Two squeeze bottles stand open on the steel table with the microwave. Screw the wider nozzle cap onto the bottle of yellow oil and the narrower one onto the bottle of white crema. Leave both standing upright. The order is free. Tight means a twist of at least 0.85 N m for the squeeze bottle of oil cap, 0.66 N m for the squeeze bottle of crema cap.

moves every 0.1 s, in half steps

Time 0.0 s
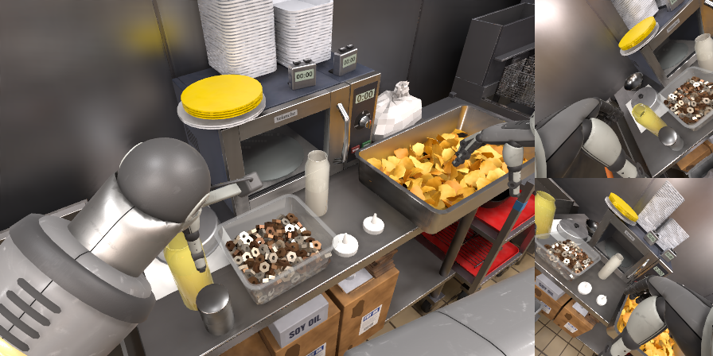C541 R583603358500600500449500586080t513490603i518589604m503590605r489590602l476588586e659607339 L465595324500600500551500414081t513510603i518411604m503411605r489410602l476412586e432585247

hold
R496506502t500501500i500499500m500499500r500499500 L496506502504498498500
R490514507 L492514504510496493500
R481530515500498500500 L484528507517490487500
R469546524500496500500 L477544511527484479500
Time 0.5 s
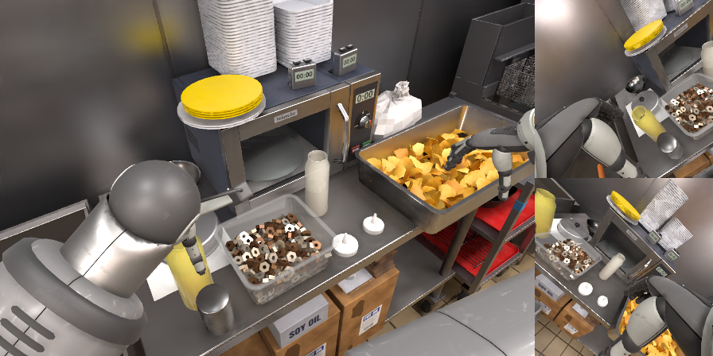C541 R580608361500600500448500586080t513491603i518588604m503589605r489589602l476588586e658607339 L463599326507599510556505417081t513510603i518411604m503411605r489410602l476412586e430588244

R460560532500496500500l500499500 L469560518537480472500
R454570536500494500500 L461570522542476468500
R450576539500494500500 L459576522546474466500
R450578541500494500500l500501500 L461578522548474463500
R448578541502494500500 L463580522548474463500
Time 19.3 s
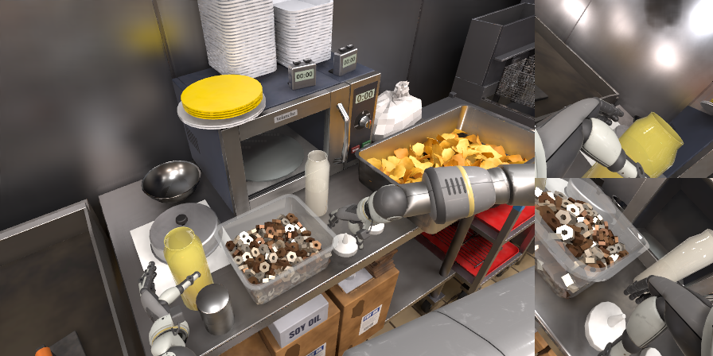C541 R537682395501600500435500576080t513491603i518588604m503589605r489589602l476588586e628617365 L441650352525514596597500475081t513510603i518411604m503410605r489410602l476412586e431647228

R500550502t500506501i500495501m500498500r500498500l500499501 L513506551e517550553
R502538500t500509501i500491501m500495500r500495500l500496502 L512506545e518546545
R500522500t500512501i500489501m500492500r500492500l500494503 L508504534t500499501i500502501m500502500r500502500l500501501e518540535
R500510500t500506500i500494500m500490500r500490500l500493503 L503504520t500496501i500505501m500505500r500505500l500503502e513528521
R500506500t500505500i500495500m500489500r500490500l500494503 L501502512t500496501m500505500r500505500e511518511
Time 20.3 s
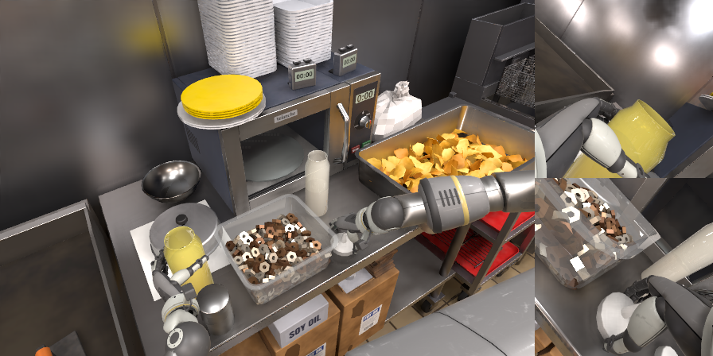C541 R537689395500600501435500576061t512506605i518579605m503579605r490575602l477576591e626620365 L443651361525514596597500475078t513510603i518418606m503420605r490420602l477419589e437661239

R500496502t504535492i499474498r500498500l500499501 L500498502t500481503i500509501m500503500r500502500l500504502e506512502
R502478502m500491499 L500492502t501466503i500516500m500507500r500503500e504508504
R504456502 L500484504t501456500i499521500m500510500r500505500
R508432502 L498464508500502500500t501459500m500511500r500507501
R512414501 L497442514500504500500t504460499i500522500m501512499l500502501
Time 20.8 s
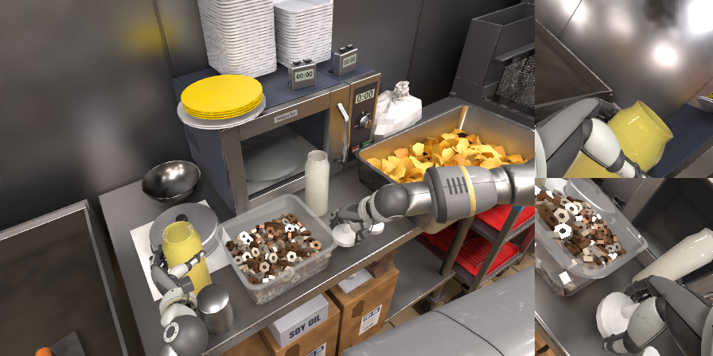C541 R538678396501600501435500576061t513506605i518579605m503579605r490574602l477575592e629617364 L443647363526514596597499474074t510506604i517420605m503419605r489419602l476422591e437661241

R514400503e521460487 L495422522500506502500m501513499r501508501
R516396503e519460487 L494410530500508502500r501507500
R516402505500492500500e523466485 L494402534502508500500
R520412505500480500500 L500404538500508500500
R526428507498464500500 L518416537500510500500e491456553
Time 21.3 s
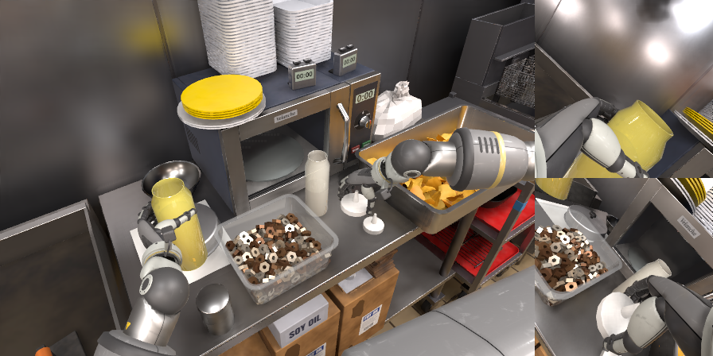C541 R543652397500600501428500569061t513506605i518579605m503579605r490574602l477575592e635608360 L442623372532514594594500467074t511506604i517420605m503419605r489420602l476423591e432650252

R530444506498450500500 L536430536500510500500e499466554
R532460508500434500500 L560456535500508500500e509484558
R535470510500424500500 L578472534500508500500e517498559
R537478510500420498500 L594486531500508500500e523506563
R536476508500416500500 L602488531502508500500e529508567
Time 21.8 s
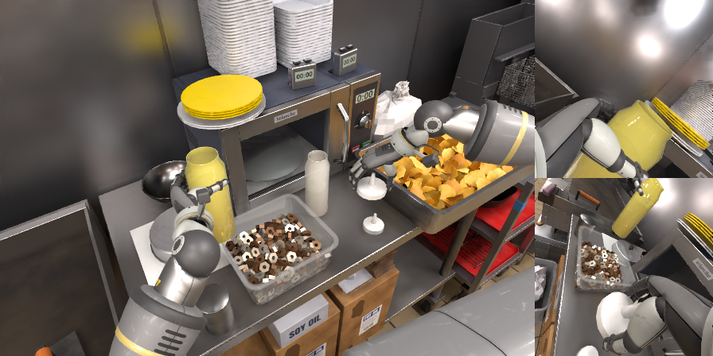C541 R552642399501600500401501511061t513506605i518579605m503579605r490574602l477575592e640608357 L462614381540514590591500460074t511506604i517420605m503419605r489420602l476423591e435646268

R536476506500414500500 L604490531502508500500e534508570
R536476508500416500500 L604492533500508500500e540506570
R537476510500416500500 L606492533500508500500t505461499i500523500r501507501l499502501e544502570
R536474508500416500500 L606490531500510500500e548500570
R536476508500416500500 L606492531500510500500e552500567
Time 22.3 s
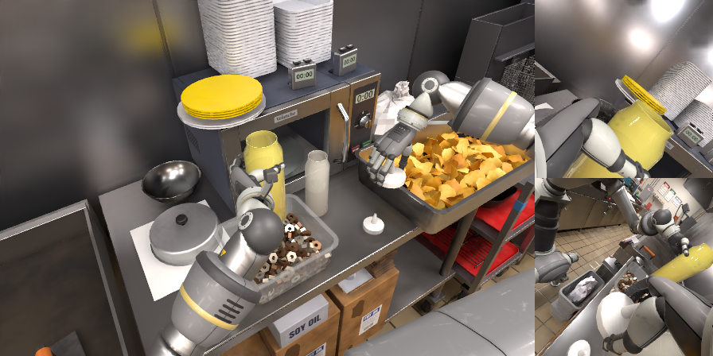C541 R562635402499600500422500437061t513506605i518579605m503579605r490574602l477575592e631607362 L491612390547514587588500452073t513506605i517420605m503420605r489420602l476424591e446647287

R534476508500418500500 L600492531500508500500e553496563
R528482507500432498500 L583494526500506500500e547494550
R522486505500450498500t502535493m501491500 L561494517500504498500t502461499r501506500e536496536
R516488503502460498500e472486507 L549494514500504500500e530496529
R514490503502462498500e476460501 L547496514500504500500e521486527
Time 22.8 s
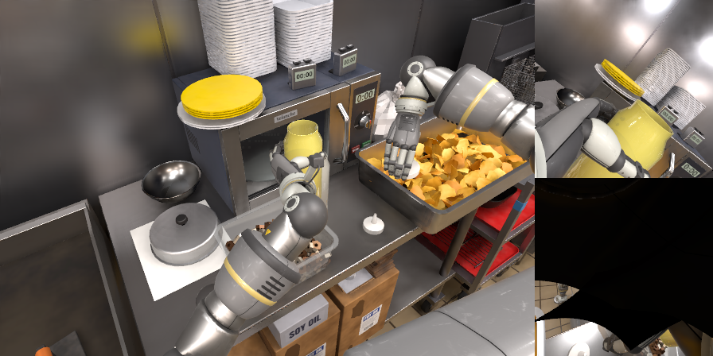C541 R568631404499600500465500406061t512506605i518579605m503579605r490574602l477575592e620604367 L510611396552514584585500448073t513506604i517420605m503420605r489420602l476424591e458646299

R514490503500462498500e474430493 L557494517500504500500e526480531
R516488503500462500500e467418488 L571492520500506500500e540484536
R518488503500464500500e465422484 L581492522500508500500e552488537
R516492503500472500500e469444488 L585500524500508500500e556494537
R510494501500482498500e480466491 L583510522500506500500e556498533
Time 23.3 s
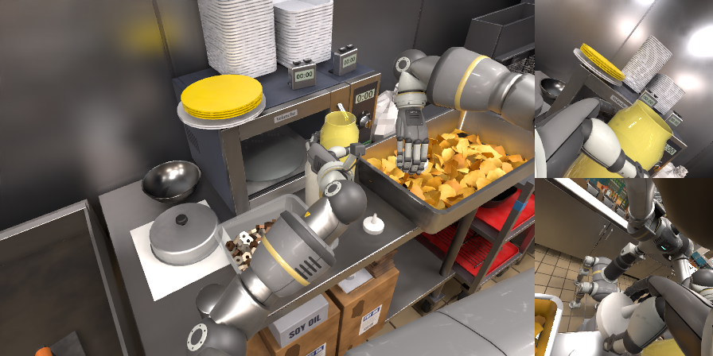C541 R572628404499600500495500400061t512506605i518579605m503579605r490574602l477575592e612586364 L531611402557515581582500443073t512506604i517420605m503420605r489420602l476424591e469643309

Re490484497 L569528514500506498500t502461500l501501500e543512520
R500498500502496500500 L550548503500508500500e526528503
R494500496502496500500 L524574491500508500500e507552482
R486500495500490500500 L507592484502506500500i501523500l500499500
R468502492500480500500e468492504 L497602480500506500500
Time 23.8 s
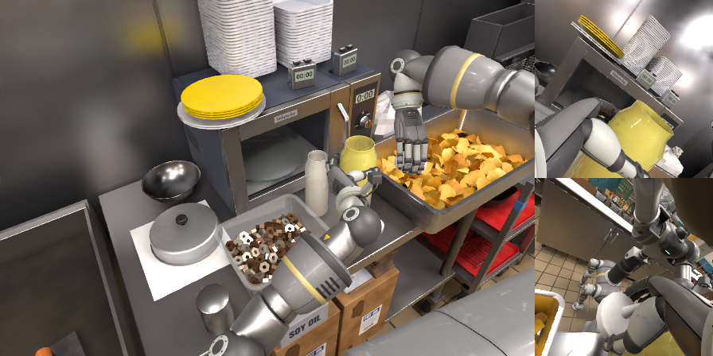C541 R570628404499600500503500400061t512506605i518579605m503579605r490574602l477575592e609584363 L540630401561514578578500438074t512506604i517420605m503420605r489420602l476424591e475653308

R449504489500470500500e452484500 L497598478500506500500
R431504482500458500500t504535493e430480502 L495582480
R421508480500450498500e418482498 L497572486500504498500
R417506480500448500500e411480493 L498546492
R421506480500450500500e415488490 L502530492500502500500
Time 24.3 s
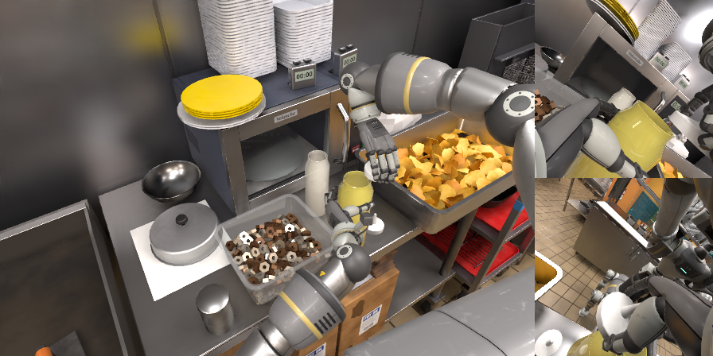C541 R551630399500600500544500410061t513506605i518579605m503579605r490574602l477575592e591579363 L539649397564514575576500435074t511506604i518420605m503420605r489420602l476423591e474665298

R433504483500458500500e427492490 L500516498
R447504489500468500500e445496491 L498510500
R470502492500480502500e468496494 Lt504461500m501511500l499501500
R486500495500490502500
hold
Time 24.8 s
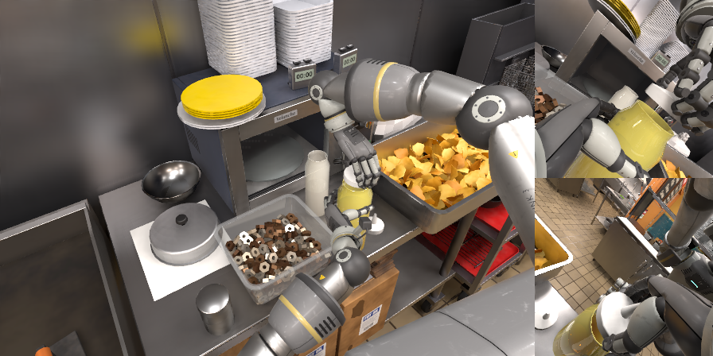C541 R541631397499600500562500422061t513506605i518579605m503579605r490574602l477575592e578578361 L539651397564514575576500435074t512506604i518420605m503420605r490420602l476424591e474666297

R498500500
hold
hold
hold
hold
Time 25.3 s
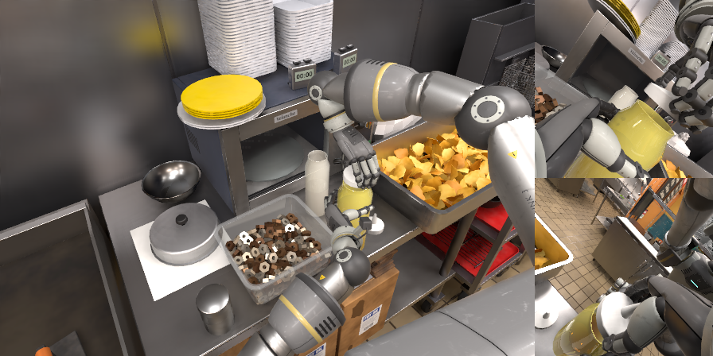C541 R540631397499600500562500422061t513506605i518579605m503579605r490574602l477575592e578578361 L539651397564514575576500435074t512506604i518420605m504420606r490420602l476424591e474666297

hold
R502498500
hold
hold
hold
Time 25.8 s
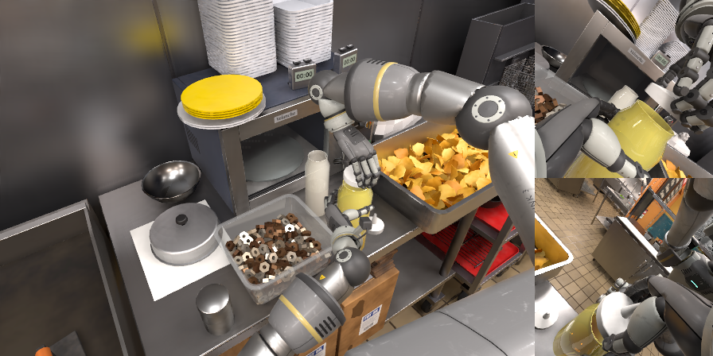C541 R541631397499600500562500421061t513506605i518579605m503579605r490574602l477575592e578578361 L539651397564514575576500435074t512506604i518420605m504420606r490420602l476424591e474666297

R498506500
R498510502
R498512502e503514510
R498510502
R500510502
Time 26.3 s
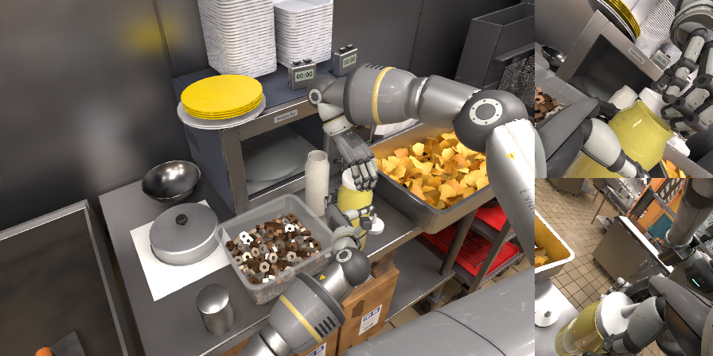C541 R540633398499600500562500421061t513506605i518579605m503579605r490574602l477575592e578580362 L539651397564514575576500435074t513506604i518420605m504420606r490420602l476424591e474667298

R500506500500502500500
R500504498500512500500 L500498500500498500500t504462500i499523500m500512499r500507501l499499500
R500502498500528500500e514514509 L500498500500494500500
R500502500500546500500e529530519 L502498500500490500500
R502502500500564500500e543534522 L502498500500486498500m500511499r500505500l501502501
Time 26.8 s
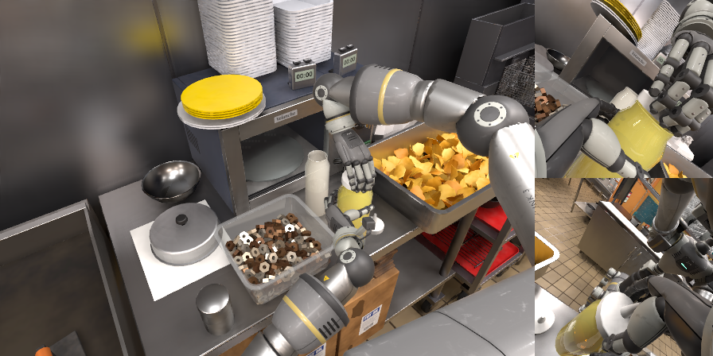C541 R540634398499600500540500408061t513505605i518579605m503578605r490573602l477575592e581583364 L539651397561514578579500439074t512506604i517420606m503420605r489420602l476423591e475667298

R502502500500582500500e563540523 L502500500500484498500
R502502498500596500500e581542520 L504498500500482500500
R504502498500600500500e593534511 L504498500498480500500
R504502498500602500500e598526501 L506498500498480500500
R502504496500602500500e602526495 L504500500500480498500r500506500l500501500e527498515
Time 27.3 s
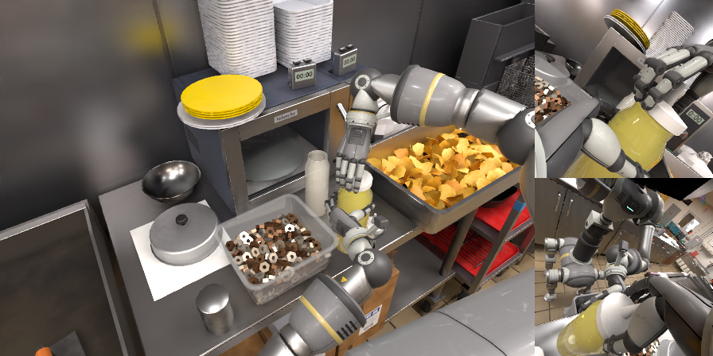C541 R541634398500600501454501411061t512505605i518578605m503578605r490573602l477575592e602592368 L539651397547515587588500452074t512506604i517420606m503420605r489420602l476424591e482670299

R500502496500602502500 L504500500500478498500e519486521
R500502496500602502500 L504498500500478500500e515478525
R500502496500602500500 L504498500500480500500l499500500e515474525
R500502496500602500500 L504498500500480498500e515472525
R500502496502600500500 L504498500500480498500e519470527
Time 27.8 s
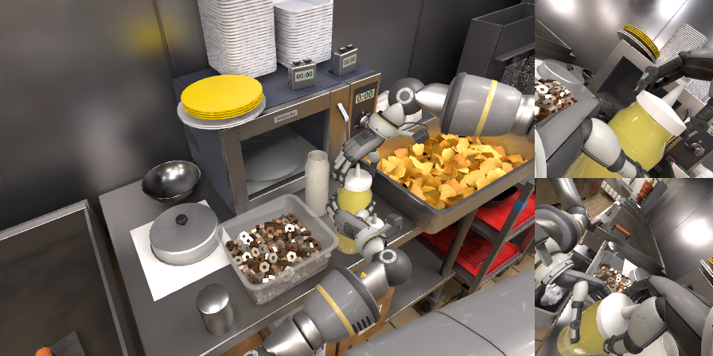C541 R541634398501600500401501485061t511505605i518578605m503578605r490573602l477575592e626592361 L539651396531514594595500469074t512506604i517420606m503420605r489420602l476423591e485664305

R500502496502594502500t506536493m501492500e548482469 L506498500500482500500e519472525
R498502496502588502500 L504500500500482500500e519474523
R498502496500570500500 L504500502500486498500
R498502496500546500500e504486492 L502498502498490498500
R498502498500530500500t508536492i498474498r500495500 L502498500498494498500
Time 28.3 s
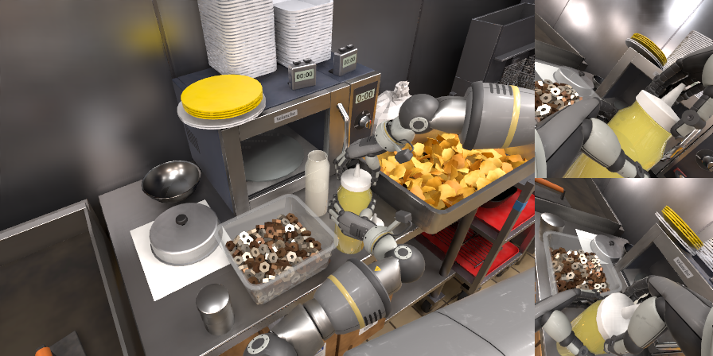C541 R541634397500600500411500546061t511505605i518578605m504579605r489573602l477575592e633587355 L539651396519514597598500481074t512506604i517420606m503420605r489420602l475423591e489660309

R500502498500526500500e504502500 L504500502500494500500
R498502496500526500500e500504502 L502500500500494500500
R498502496500524500500r500501500e500506504 L502498500500494498500
R498502498500524498500 L502498502500494498500
R500502498500526498500e494502506 L504500502500494500500t503463500i500524499r501507501
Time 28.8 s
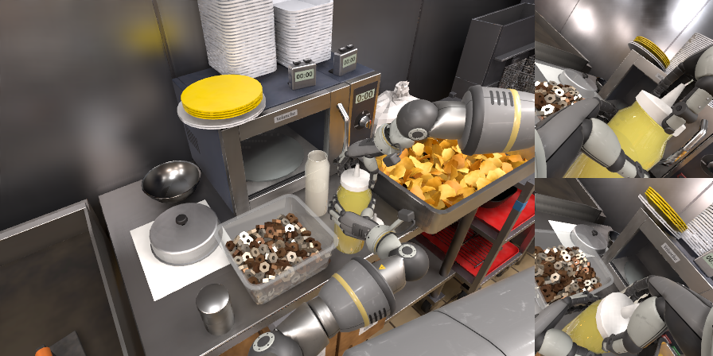C541 R541635397500600500425500566061t513505605i517579605m503578605r489573602l477575592e633587355 L539651396514514598599500486074t512506604i517420606m503420605r489420602l475423591e491659310

R498502496500546498500r501497500e489512513 L504500500500490500500e516494507
R498502496500572500500e475510519 L504498502500486498500e524492509
R496502498502588500500 L506498502500482498500r500506500l501500500
R496502496500596498500 L506498500500482500500
R496502498500600498500t504536492r500499500 L506498500500482500500
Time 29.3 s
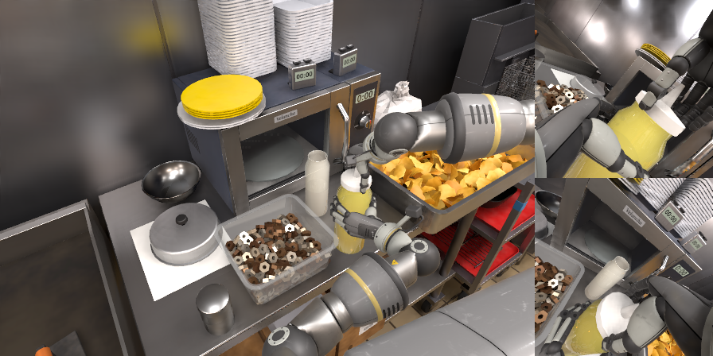C541 R540635397500600499487501599061t514505605i517579605m503578605r490572602l477575592e624586359 L539651396501514599600500499074t513506604i518420605m503420605r489420602l476423591e498659311

R496502498500602500500e409458513 L504498500500480500500
R496502498502602500500 L506498500500480498500
R496502500500602498500 L506498500500480498500
R498502500500594498500e414478502 L504498500500480500500
R498502500500582498500 L506498500500484500500
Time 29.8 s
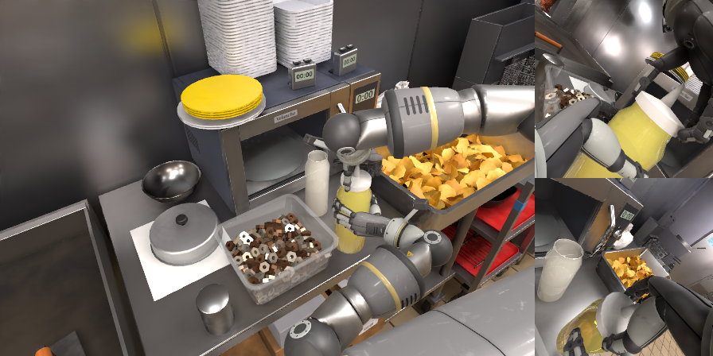C541 R540635397500600500570500571061t514505605i517579605m503579605r489572602l477575592e601578362 L540651397484514598599500516074t512506604i518420605m503420605r489420602l476423591e507657313

R500500498500558498500 L504498498500488500500
R498502500500528500500
hold
hold
Rt503535492i499473498r500498500 Lt502464500r501507501
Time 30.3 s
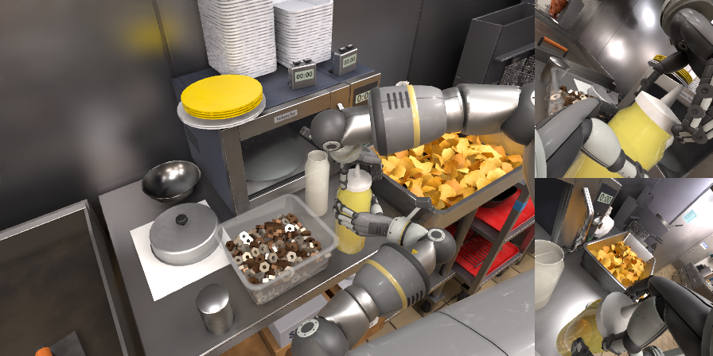C541 R540635397500600500583500556061t514505605i517579605m503579605r489572602l477575592e595578362 L540651396480515597598500520074t513506604i518420605m503420605r489420602l476423591e510656313

R500500500500506500500
R500500500500520500500e482496499
R498502500500532500500
R498500500500534500500 Lr500505500
R500500500500534500500
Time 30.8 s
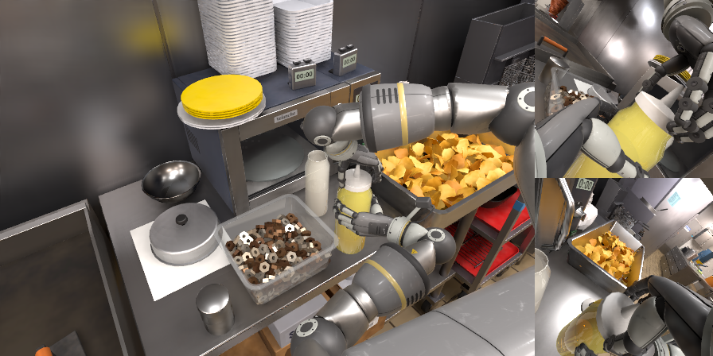C541 R540635397500600500593500537061t511506604i518579605m504579605r489573602l477575592e591578362 L540651396480515597598500520074t512506604i518420605m503420605r489420602l476423591e510657314

R500500500500534500500
R500500500500534500500t507535493r500496500
R500500498500536500500
R500500498500536500500t511535493e478498497
R500500498500536500500e476488491
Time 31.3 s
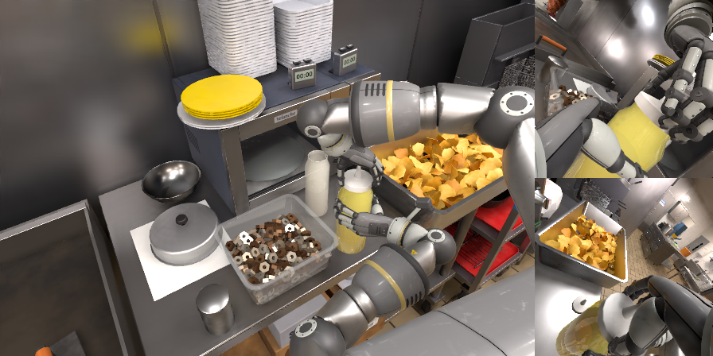C541 R540635398501600500600499507060t505506604i521578605m506580605r489574603l477575592e586579363 L540651396482514597598500518074t511506604i518420605m503420605r489420602l476423591e509657313

R498500498500532500500t515535493m498490499
R498500500500524502500t517535493i495473498
R500500500498518502500t519535493
R500500498500518502500t521535493i494473498
R498500498500518500500t522536492 Lt505464501r501506500
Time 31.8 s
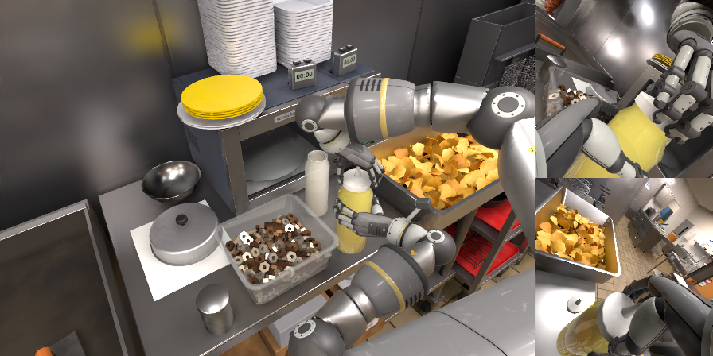C541 R540635398500600500600500491060t506506604i521578605m505580605r489573603l477575592e583579362 L540651396483514597598500517073t511506604i518421605m503420605r489420602l476423591e509657313

R498500498500516500500
R500500498500516502500
R500500498500518502500
R500500500498520502500
R498500500498520500500t521536491i493472497m497489499r500495499
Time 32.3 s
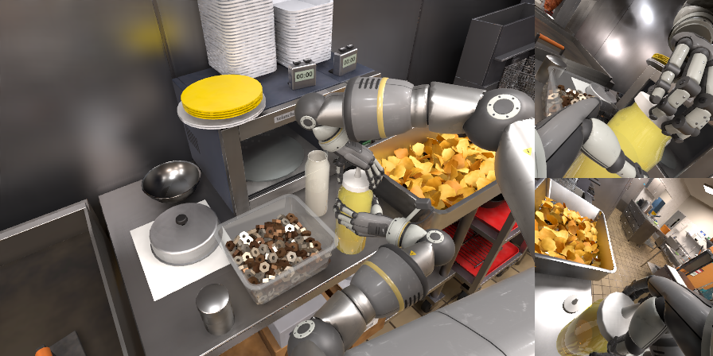C541 R540635398500600499598500481060t507506604i521578605m505580605r489573603l477575592e582580363 L540651396483514598599500517073t511506604i518421605m503420605r490420602l476423591e509657313

R500500500500518500500
R500500500500518502500r501497500e494498498
R500500500500516502500r501499500
R500500500 Lt506465500i498524499r500507501l500501501
Rm498490500r501496500
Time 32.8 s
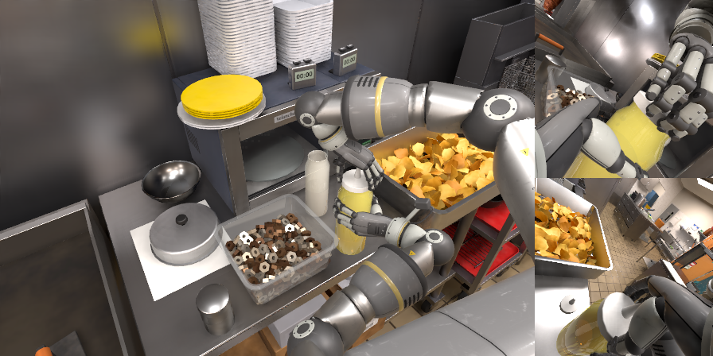C541 R540635398500600499597500475060t507506604i520578605m504580605r489573602l477575592e581580363 L540651396483514598599500517072t512506604i518421605m503420605r490420602l476422591e508657313

hold
Lt507465501r500506500l501503501
R500500500500514500500
R500500502500522500500
R500500502500524500500e490500499
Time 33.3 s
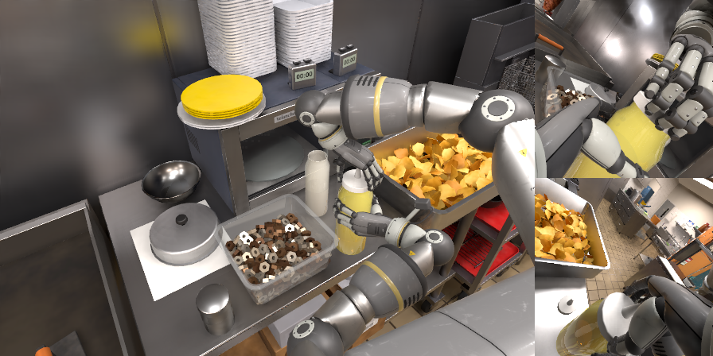C541 R540635398500600499595499469060t507506604i520578605m503580605r489573602l477575592e581580363 L540651396483514598599501517073t512507604i518421606m503421605r490420603l477423591e508657313

hold
hold
hold
R500500500502508502500t513528496i495477499m500493500r500497500
R500500500502504502500t506509500i498493500m500498500r500499500
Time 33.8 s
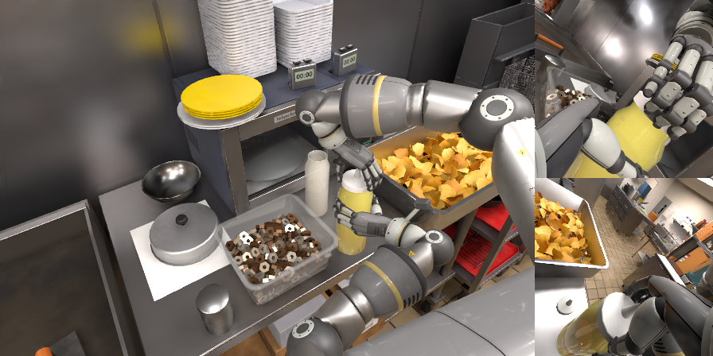C541 R540635398500600500594500467060t505506604i521578605m502580605r489573602l477575592e580579362 L540651396483514598599501517073t512507604i517421606m503421605r490420603l477424591e508657313

R500500500500498502500t501500500i500501500m500501500r500501500
R500496500500494502500t502499500l500501500
R500482500502484502500i499501500m500501500r500501500l500502499 Li499523500l499501500
R502468502502472502500t501499500m500501500r500501500
R508452504500458500500t501498500i500503500m500503500r500503500l500503499
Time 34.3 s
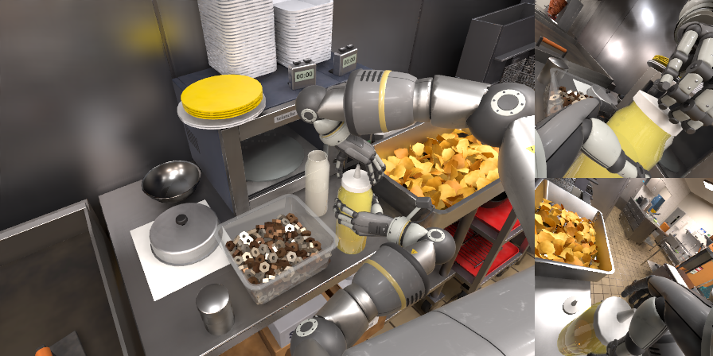C541 R540630398499600500599501485065t506504604i520581605m502582605r489575602l478575592e582577361 L540651396480514597598501520073t514507604i517421606m503421605r489421602l476425592e510656314

R520444505500444500500t502494500i499506500m501506500r500506500l500506498
R541448512500430500500t504491500i499507500m501508500r500508500l499508497e567462481
R563458521500418500500t504493500i498503500m501505500e593470481
R584472528500410500500t504497500i498500500m501501500e625488482
R596484531498402500500i499498501e654530490 Lt503464500r500506500l500499500
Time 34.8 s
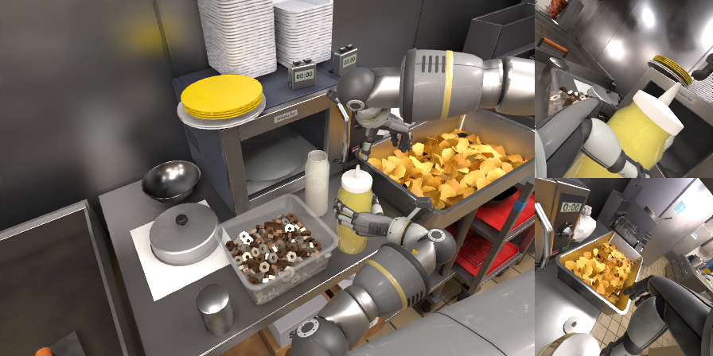C541 R556619403499600500583501555080t511495604i518587605m503589605r489583602l477583588e604570356 L540651396480514597598501520073t514507604i517421606m503421605r489421602l476425592e510656313

R596492531498398500500t502501501i499497501m500498500e666572493 L502498502
R586496530500396500500i500497500m500497500e654596488 L502494502
R567500523502396500500i500497500m500497500e629606483 L500482500t502465500i500524499l500501500
R547506516500396500500m500497500 L498466502
R529508511500396500500m500497500 L499444510502502498500e495462516
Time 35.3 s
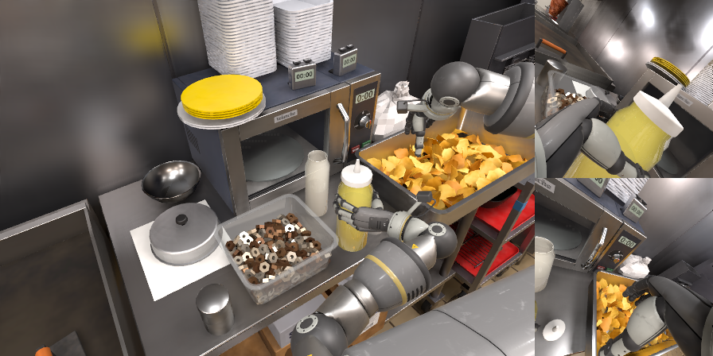C541 R574619409499600499501501600075t513496605i518583605m503585605r489583602l477583588e641593352 L540647397480515597598500520073t513507604i517422606m503421605r489421602l476424591e510655314

R516512503500398500500 L503426514502504498500t502464501i500523500l501499500e485434529
R508514504500404500500 L501408518502504500500e480400537
R504514504500412500500 L501398522500506500500e480370535
R504510502500432500500 L499392524500506500500l500502501e485358527
R504504500502452500500 L497390522500506500500e493374514
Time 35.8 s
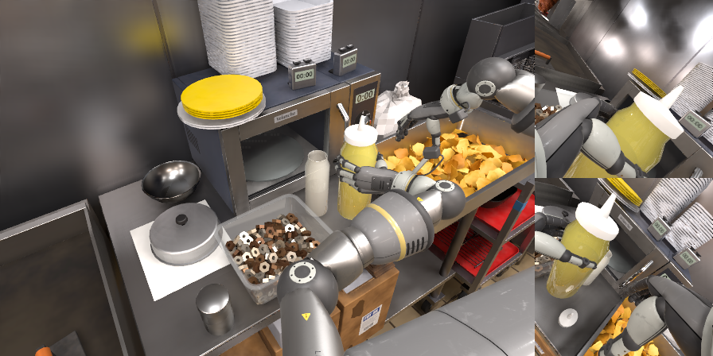C541 R576622410500600499431501573074t513496605i518583605m503583605r489583602l477583588e650602347 L541621403485514598599500515073t511507604i517422606m503421605r489421602l477423591e506627322

R502504500500474500500 L495394522500506500500e498394504
R500502500500490500500 L491400520e498410498
L476420509500506500500e478436495
R500500498 L456444496500508500500e448464493
L429472482500508500500e415486488
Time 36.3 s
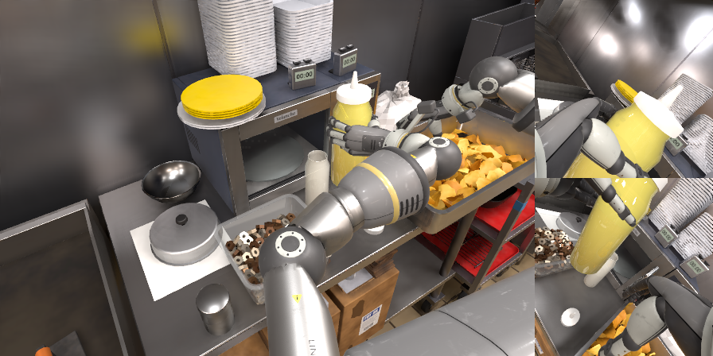C541 R576623410500600499426500567074t513496605i518583605m503583605r489583602l477583588e650603348 L534601406491514599600500509073t512507604i517422606m503421605r489421602l477424591e500607322

L410496471500506500500e393502482
L400510465500506500500e384512472
L398512463500508500500e384528464
L398512461500508498500e392556458
L398516461500508498500e401578451
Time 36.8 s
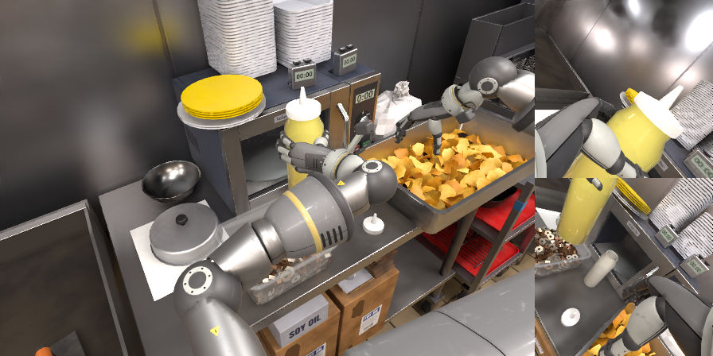C541 R576622410500600499426501567074t513496605i518583605m503583605r489583602l477583588e650603348 L507604396498514599600499502073t511507604i517422606m503421605r489421602l477424591e471613314

L396516461500508500500t505464501l499501500e411582445
R500502500 L396514461500508500500e419576436
R494510498 L398514461502508500500e430578432
R488522499 L398514461502508500500i501523499l500499500e436566425
R476540501 L398516461500506500500e434542417
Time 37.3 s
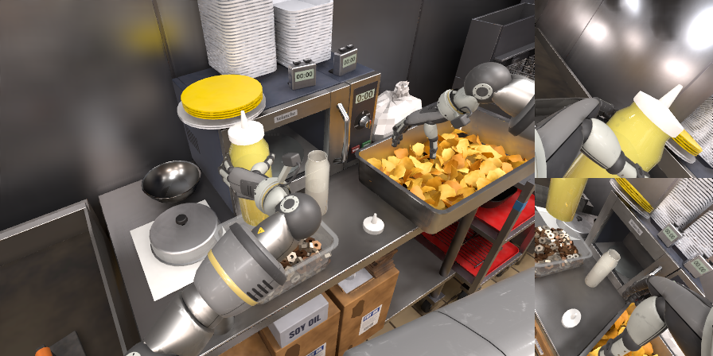C541 R574626411500600499426501567074t513496605i518583605m503583605r489583602l477583588e650603348 L479609386506514599600499495073t512507604i517422606m503421605r489421602l476423591e449634296

R468554502 L396514463500506500500e433520409
R460566500 L398514461500508500500t504464501i500522499m501509500l501502501e437512403
R456576500 L398514461500508500500e445508401
R456580500 L398514461502508500500e453502400
R462580502 L400516461502508500500e459498402
